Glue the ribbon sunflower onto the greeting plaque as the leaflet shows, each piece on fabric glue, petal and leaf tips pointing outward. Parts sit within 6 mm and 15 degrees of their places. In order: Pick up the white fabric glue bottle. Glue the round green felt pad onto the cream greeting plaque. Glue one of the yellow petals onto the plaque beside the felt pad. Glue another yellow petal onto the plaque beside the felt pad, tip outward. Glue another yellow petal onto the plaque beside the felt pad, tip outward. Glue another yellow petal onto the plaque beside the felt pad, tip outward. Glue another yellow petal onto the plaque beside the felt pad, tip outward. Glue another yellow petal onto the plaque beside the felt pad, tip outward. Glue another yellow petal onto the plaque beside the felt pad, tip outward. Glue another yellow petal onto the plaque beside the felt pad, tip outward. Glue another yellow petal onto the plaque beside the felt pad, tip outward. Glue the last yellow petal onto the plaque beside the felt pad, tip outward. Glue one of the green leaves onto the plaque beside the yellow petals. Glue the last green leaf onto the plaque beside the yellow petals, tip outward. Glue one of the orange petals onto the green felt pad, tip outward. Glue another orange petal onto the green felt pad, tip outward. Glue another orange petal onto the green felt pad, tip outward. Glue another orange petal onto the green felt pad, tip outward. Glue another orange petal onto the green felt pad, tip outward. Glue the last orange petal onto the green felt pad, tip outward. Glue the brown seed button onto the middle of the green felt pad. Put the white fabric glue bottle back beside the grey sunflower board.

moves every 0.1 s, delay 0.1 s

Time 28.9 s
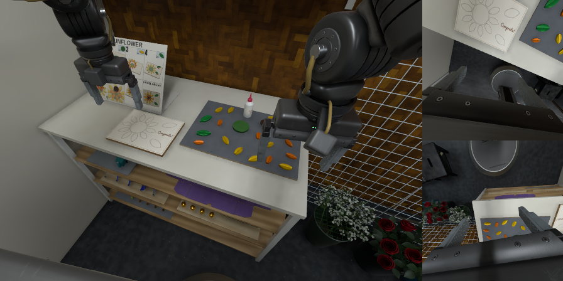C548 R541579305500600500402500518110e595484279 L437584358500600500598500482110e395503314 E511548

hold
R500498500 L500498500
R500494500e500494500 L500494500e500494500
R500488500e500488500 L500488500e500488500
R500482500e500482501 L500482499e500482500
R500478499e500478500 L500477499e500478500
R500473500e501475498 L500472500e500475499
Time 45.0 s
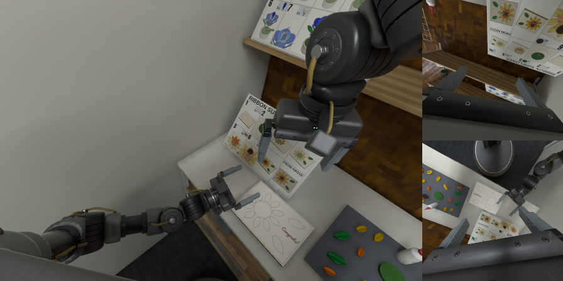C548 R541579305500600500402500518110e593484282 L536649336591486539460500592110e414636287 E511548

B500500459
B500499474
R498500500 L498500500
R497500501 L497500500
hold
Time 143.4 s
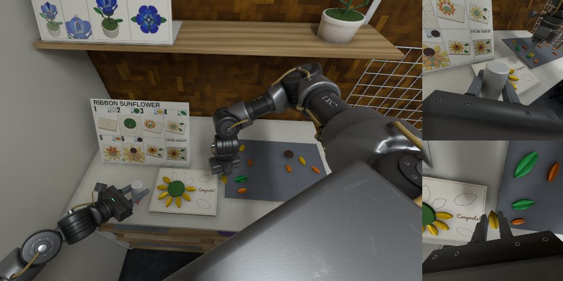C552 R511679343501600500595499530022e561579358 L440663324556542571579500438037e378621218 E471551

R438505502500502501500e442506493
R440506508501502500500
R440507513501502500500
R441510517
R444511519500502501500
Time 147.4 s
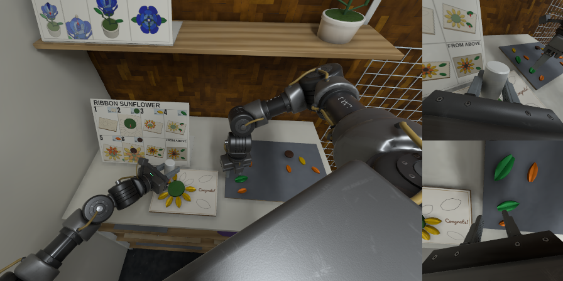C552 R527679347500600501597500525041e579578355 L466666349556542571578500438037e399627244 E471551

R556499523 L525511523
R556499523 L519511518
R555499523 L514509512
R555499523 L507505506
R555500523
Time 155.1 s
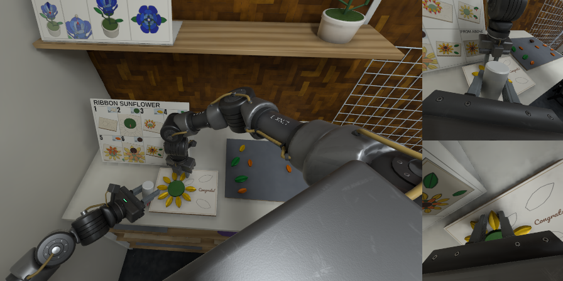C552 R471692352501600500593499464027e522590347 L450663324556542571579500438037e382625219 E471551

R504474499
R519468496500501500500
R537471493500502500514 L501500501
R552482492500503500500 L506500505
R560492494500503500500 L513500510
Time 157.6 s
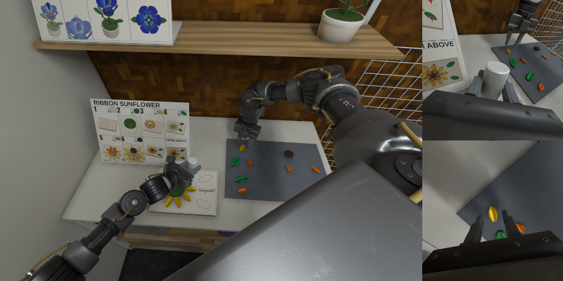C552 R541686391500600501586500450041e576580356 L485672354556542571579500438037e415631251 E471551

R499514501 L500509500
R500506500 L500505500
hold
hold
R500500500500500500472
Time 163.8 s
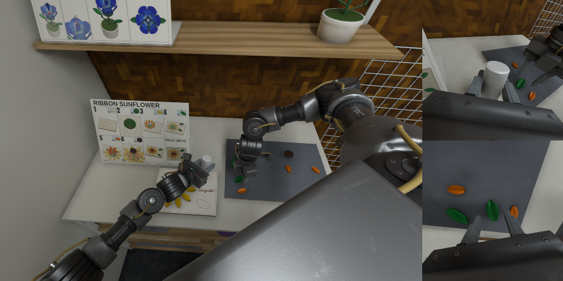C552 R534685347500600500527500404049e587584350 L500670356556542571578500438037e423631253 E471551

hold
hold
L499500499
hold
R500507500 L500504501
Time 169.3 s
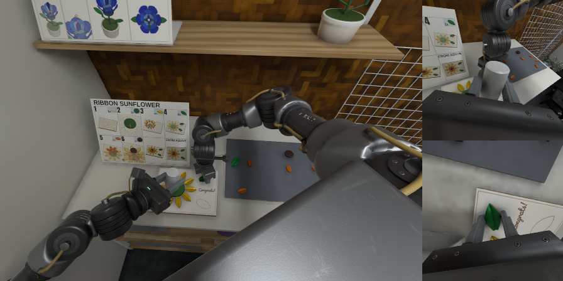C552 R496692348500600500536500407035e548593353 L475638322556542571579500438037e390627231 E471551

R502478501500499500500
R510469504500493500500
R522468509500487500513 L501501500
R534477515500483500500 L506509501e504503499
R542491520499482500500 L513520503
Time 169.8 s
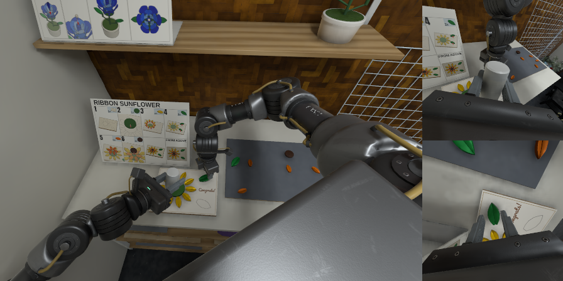C552 R499682350500600501543501410036e553586356 L475638322556542571579500438037e390627231 E471551

R545502524499481500500 L520533505
R544506528500481500500 L525542506
R542509529500481500500e531491498 L528546507
R540510530500482500500e526491498 L530546507
R533509526500484500500 L533543508
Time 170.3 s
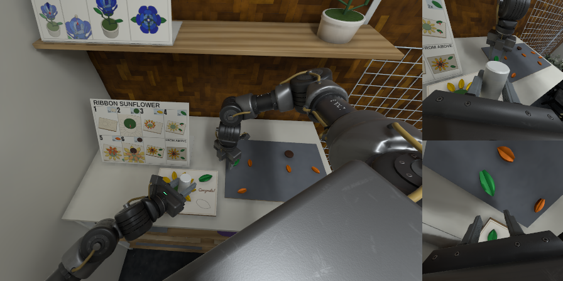C552 R519682361500600500569500428049e571581356 L484654324556542571578500438037e401635229 E471551

R524508520500488500500 L536539509
R514505512501493500500 L534530508
L528520507
L516510503
hold
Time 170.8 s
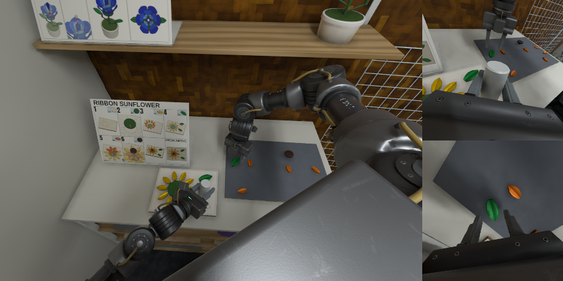C552 R530685370500600500581500441049e577579355 L500670328556542571579500438037e418641231 E471551

hold
hold
L500500500
R500506500 L501503501
R499518500500501500500 L501509502
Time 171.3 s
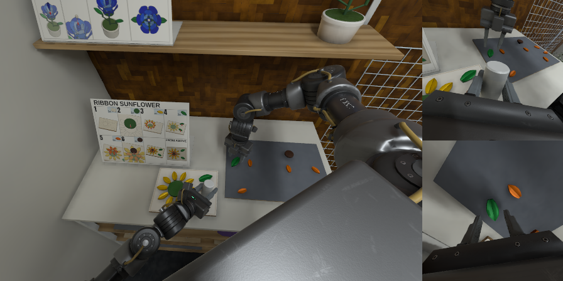C552 R530685370500600501580500441049e577579355 L502671329556542571579500438037e420641231 E471551

R499523499 L500512502
R499519500 L500511501
R500509500 L500507500
R500503500500500500500
hold
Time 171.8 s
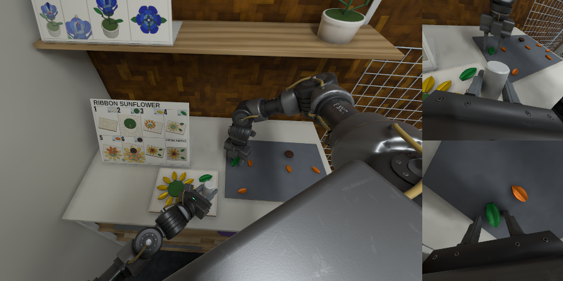C552 R530692370500600500580500440049e575584354 L502675329556542571579500438037e421641231 E471551

hold
R500500500500500500473
hold
hold
hold
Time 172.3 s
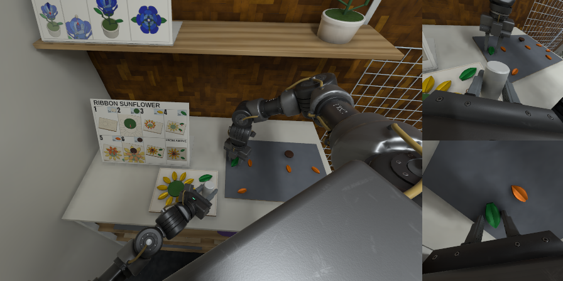C552 R530693370500600500580500440032e575584354 L502675330556542571579500438037e421641232 E471551

hold
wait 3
R500487500 L500490499
R499475499500497500500 L497480499e489497503
R497469496500491500500 L483471498e477493501
R494473491500484499500 L468473496
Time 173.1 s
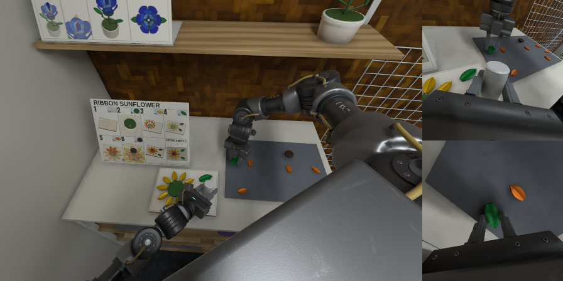C552 R529688369500600501581500441030e576582355 L502672329556542571579500438037e420641232 E471551

R489480486500480499500 L454482495
R486486481499478499500 L448491495
R484493478499478500500 L445496495
R484498477500478500500 L444497495
R484500476500479500500 L445498494
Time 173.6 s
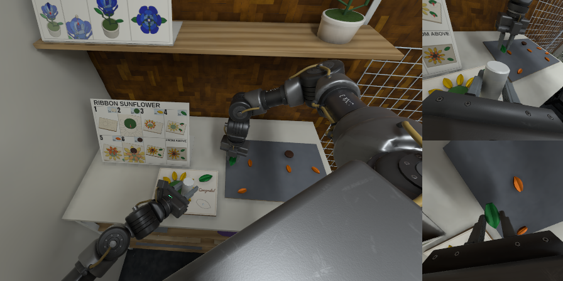C552 R525679363501600500595499469030e575576357 L481665327556542571579500438037e403636227 E471551

R484501476500479500500e483500503 L447498494
R483501476499479500500 L455498495
R483501477500479500500 L466498496
R483501476500479500500 L481499499
R484502476500479500500 L493500500
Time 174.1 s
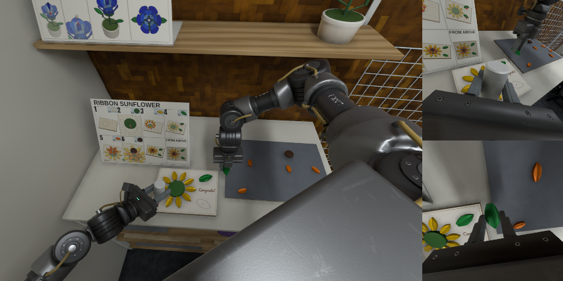C552 R517680351501600501600499504030e567577358 L458664325556542571579500438037e388629221 E471551

R484503476499478500500 L500500500
R484503477499478500500
R483503476500479500500
R483504476500479500500
R484505477500479500500
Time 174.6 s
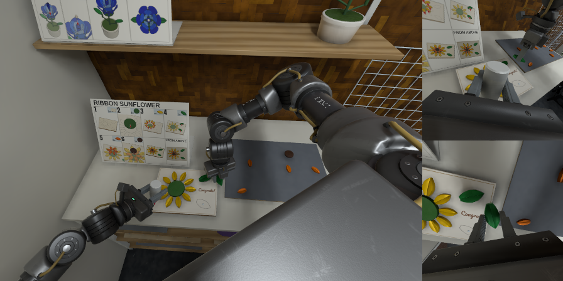C552 R508681340500600500592499540030e557580358 L456664325556542571579500438037e386628220 E471551

R484505477500479500500
R484505477500479500500e473504497
R484506477500479500500
R484506477500478500500
R484506477500478500500
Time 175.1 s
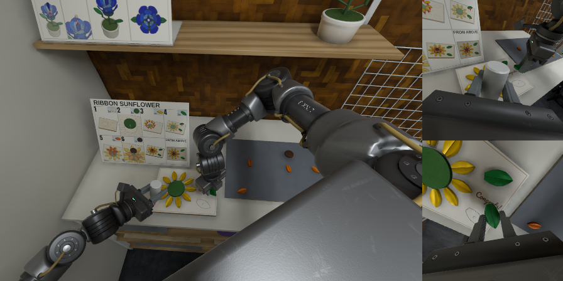C552 R501683329501600501572499569030e544582356 L456663324556542571579500438037e386628220 E471551

R485506478500480500500
R487506480500482500500
R491504487500488500500
hold
hold
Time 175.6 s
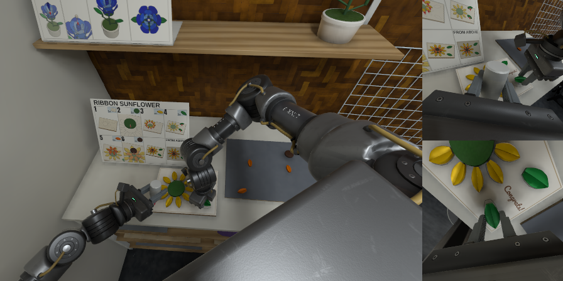C552 R494686319501600501547499588030e534586353 L456663325556542571579500438037e386628220 E471551

hold
hold
hold
R499508500
R499515501
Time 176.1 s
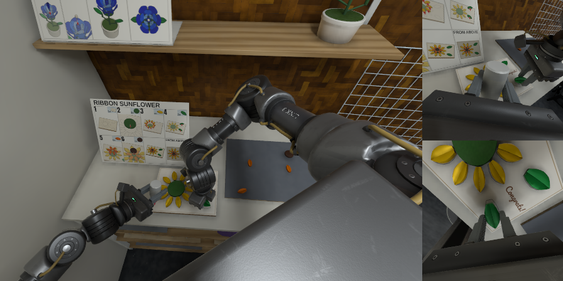C552 R494686319501600501547499588030e533586353 L456663325556542571579500438037e386628220 E471551

R500516500
R500511500
R500506500
R500502500500500500510
R500502500500500500505
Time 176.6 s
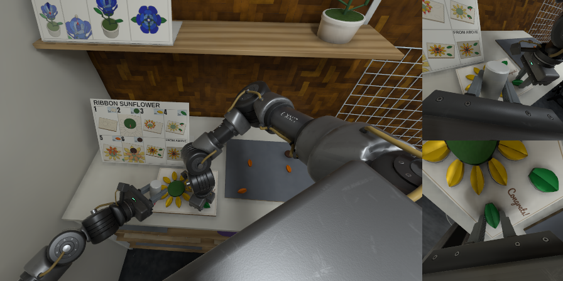C552 R493692319501600501547499588030e533589352 L456663325556542571579500438037e386628220 E471551

hold
hold
hold
hold
R500497500
R500487500
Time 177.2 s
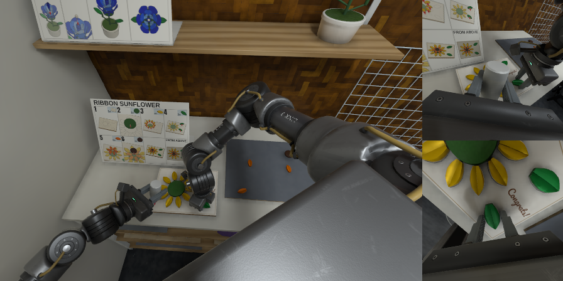C552 R493692319501600501547499588035e533590352 L456663325556542571579500438037e386628220 E471551

R502475502500502500500
R513468512500506500500
R525470523500512500503e532472516
R537481533500515500500 L502500503
R543492536499516500500 L504500506
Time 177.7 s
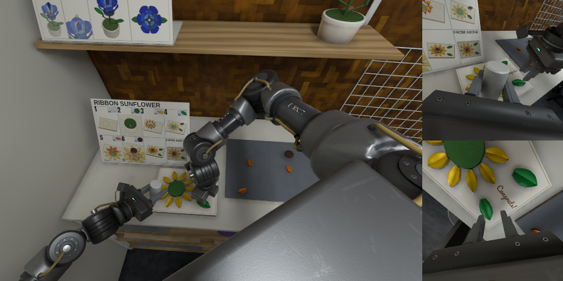C552 R498681324500600501553499585035e540582356 L456664325556542571579500438037e387628220 E471551

R549499536500516500500 L506501511
R551500534500516500500 L507501514
R553500529500516500500 L509502518
R554499525500516500500e559488494 L511501521
R556499522500516500500 L511502523
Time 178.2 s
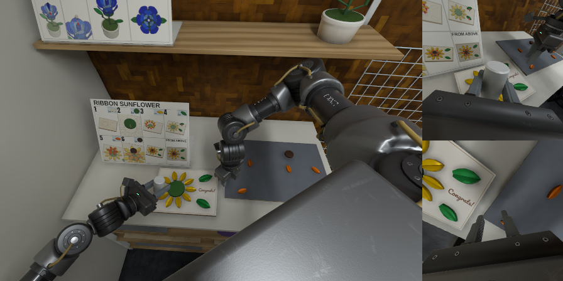C552 R521680340500600500574500567038e568576358 L459664330556542571578500438037e390629225 E471551

R557500520500515500500 L511503523e511499524
R557500518500515500500 L511504523
R558500516500516500500 L511504523
R558501516500516500500 L511505522
R559503515501516500500 L511505522
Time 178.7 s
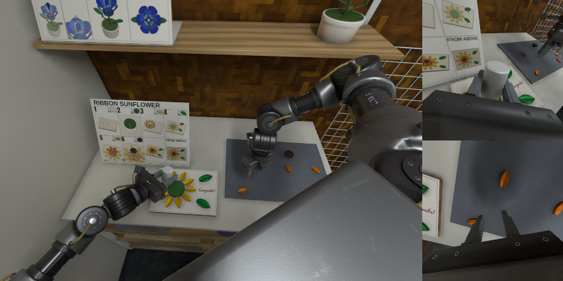C552 R548679349500600500589500546038e596571351 L464666341556542571578500438037e396629236 E471551

R557504515501516500500 L510505519
R558506516500516500500 L508505517
R557508517500516500500e528493480 L505504512
R555509518500515500500e521494484 L503503509
R546508516501513500500 L502501504
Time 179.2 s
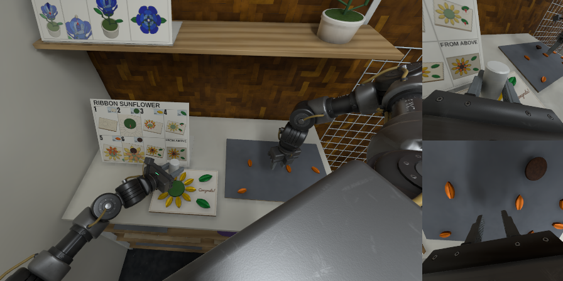C552 R576682357500600500598500520038e615568339 L468668350556542571578500438037e402629245 E471551

R536506513501510500500
R521503507500506499500
hold
hold
hold
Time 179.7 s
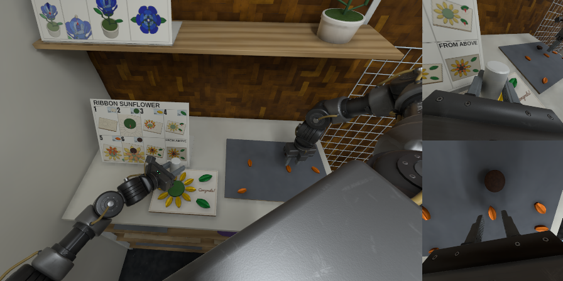C552 R591684362501600500600499506038e619567336 L469669351556542571579500438037e403628246 E471551

hold
R499513499 L500506500
R498525499 L500512501
R498525499 L501513501
R498515500 L500510501
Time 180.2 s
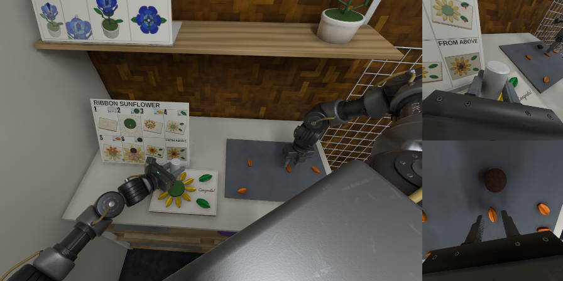C552 R591689362501600500600499506038e617569337 L469671352556542571579500438037e404629246 E471551

R499506500 L500505500
hold
hold
R500499500500500500472
hold
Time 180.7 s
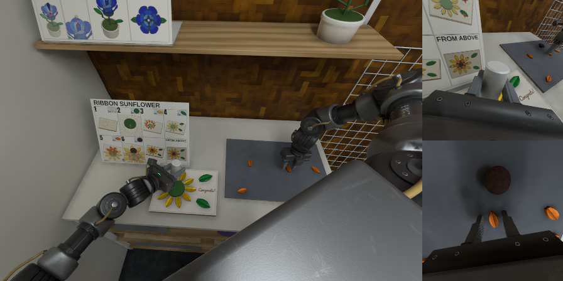C552 R590693362501600500600499506038e615572338 L469673352556542571579500438037e405629247 E471551

hold
R500500500
hold
hold
R499487500 L499491499
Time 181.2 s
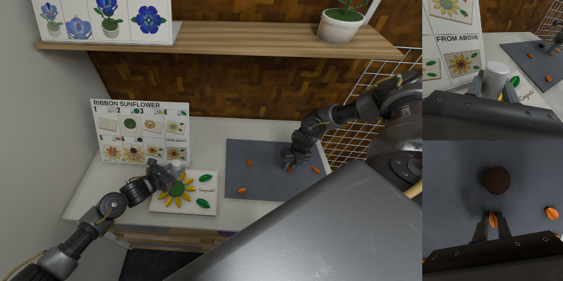C552 R590693362501600500600499506019e615572338 L469673352556542571579500438037e405629246 E471551

R497473500500499500500 L497482496
R484464499500498500500 L488477485
R468466497500496500500 L478481470
R452477496500495500500 L470488461
R442490495500494500500e471502523 L466494459
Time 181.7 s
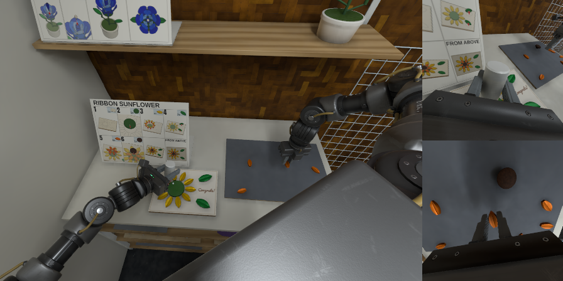C552 R582680362500600500600499509019e618566337 L463666344556543571579500438037e398629241 E471551

R439499493500495500500e463506527 L466498458
R439501491500495500500 L467498459e468491459
R440501488499495500500 L468498458
R440500485499495500500 L469497459
R440500483500495500500 L473498464
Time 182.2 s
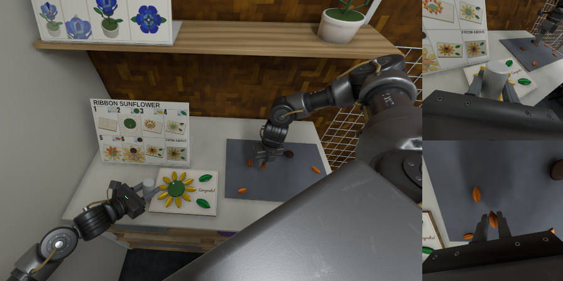C552 R554679357501600500598499518019e602569348 L448664324556543571579500438037e383625221 E471551

R441500483500495500500 L479498474
R442500483500494500500 L489499486
R442500483500494500500e444509514
R441501483500495500500e441506512
R440500484500495500500 L500500500
